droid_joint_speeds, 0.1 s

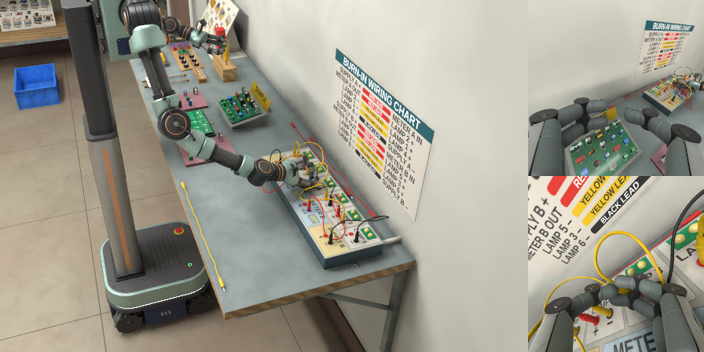R joints 1 30 55 139 -28 15, 567 -462 92, 93 16 -32, -8 -78 -62, 0, tips 0 -6 130, 12 6 131, -12 -1 129. L joints -32 21 139 48 -38 60, 422 148 323, 77 -54 -33, -57 -82 0, 18, tips 0 18 130, 12 -17 130, -12 -17 130. Torso joints 870. Base. Camera -114 -1856 1197, 27 76 -59, 94 -33 0

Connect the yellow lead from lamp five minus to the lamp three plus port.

[-0.01, 0.06, 0.08, -0.47, 0.01, 0.46, 1.00, 0.000, 0.000, 0.000, 0.000, 0.000, 0.000, 0.000, 0.000, 0.000, 0.00, -0.01, 0.00, 0.00, -0.01, 0.00, 0.85, 0.000, 0.000, 0.000, 0.000, 0.000, 0.000, 0.000, 0.000, 0.000, 0.000, 0.000, 0.000, 0.00]
